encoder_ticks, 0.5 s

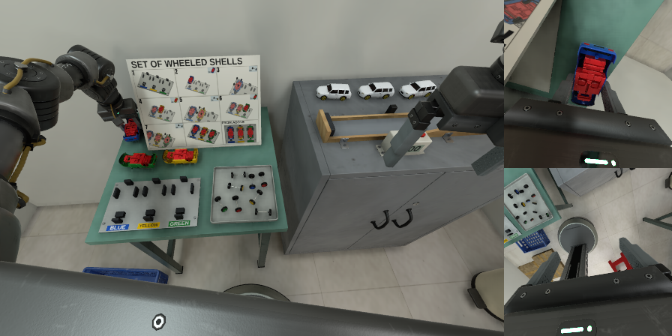R joints 153 35 -113 138 -62 45 -167, 333 -222 383, 0 0 -100, 0 -100 0, 110. L joints 87 34 -124 35 -55 21 122, 674 539 38, 19 7 -98, -34 94 0, 50. Torso joints 713. Camera 123 9 619, 58 7 -81, 12 -99 0
3786,2452,766,3614,1344,2563,154,110,3035,2436,640,2444,1427,2289,3437,50,713

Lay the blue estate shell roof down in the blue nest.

3788,2451,766,3611,1343,2566,151,110,3170,2592,630,2726,1396,2213,3358,46,711
